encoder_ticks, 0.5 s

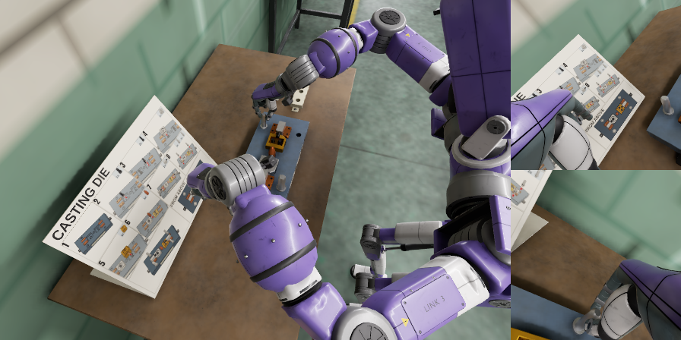R joints 133 45 -101 101 61 -72 74, 610 -174 92, 0 0 -100, 98 -18 1, 3, tips 15 34 124, 16 59 125, 7 45 64, -10 42 56. L joints 129 51 -78 90 84 -72 17, 612 202 193, 0 1 -100, -91 41 0, 71, tips 15 12 123, 15 -105 124, 6 -44 74, -10 -40 66. Torso joints 353. Base. Camera 409 494 792, 19 -54 -82, -95 -31 -2
3561,2555,895,3203,2747,1228,2886,3,15,34,124,16,59,125,7,45,64,-10,42,56,3514,2623,1163,3075,3006,1226,2237,71,15,12,123,15,-105,124,6,-44,74,-10,-40,66,353,0,0,2048

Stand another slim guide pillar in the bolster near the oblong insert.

3561,2555,896,3203,2746,1228,2887,8,15,31,124,15,63,126,7,45,63,-10,42,56,3514,2623,1163,3076,3006,1226,2237,72,15,12,123,15,-106,124,6,-43,74,-10,-41,66,353,0,0,2048
